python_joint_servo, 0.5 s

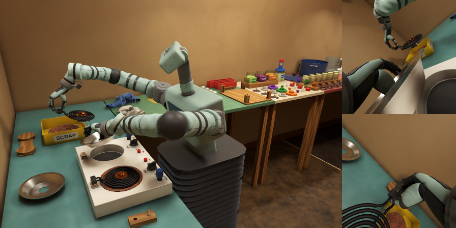R joints 101 72 -63 88 105 -92 68, 639 -265 215, 0 0 -100, 100 0 0, 13, tips 13 27 104, 21 53 105, 6 53 105. L joints 115 59 -96 115 45 -23 79, 530 -30 141, 24 -38 -89, -51 73 -45, 47, tips 13 -16 104, 20 -75 105, 6 -76 104. Torso joints 167. Base. Camera 689 1008 663, -42 -83 -37, -89 45 1
right.servo_j([1.770, 1.250, -1.104, 1.533, 1.830, -1.598, 1.193])
right.gripper.move(0.013)
right.move_thumb(0.013, 0.027, 0.104)
right.move_index(0.021, 0.053, 0.105)
right.move_middle(0.006, 0.053, 0.105)
left.servo_j([2.002, 1.029, -1.679, 2.013, 0.780, -0.403, 1.378])
left.gripper.move(0.047)
left.move_thumb(0.013, -0.016, 0.104)
left.move_index(0.020, -0.075, 0.105)
left.move_middle(0.006, -0.076, 0.104)
torso.move(0.167)
base.move(0.000, 0.000, 0.000)

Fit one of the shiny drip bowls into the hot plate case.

right.servo_j([1.774, 1.248, -1.106, 1.527, 1.840, -1.606, 1.193])
right.gripper.move(0.000)
right.move_thumb(0.017, 0.057, 0.090)
right.move_index(0.019, 0.043, 0.102)
right.move_middle(0.005, 0.044, 0.101)
left.servo_j([1.819, 0.926, -1.546, 2.041, 0.604, -0.414, 1.355])
left.gripper.move(0.032)
left.move_thumb(0.012, -0.040, 0.097)
left.move_index(0.019, -0.064, 0.105)
left.move_middle(0.006, -0.063, 0.103)
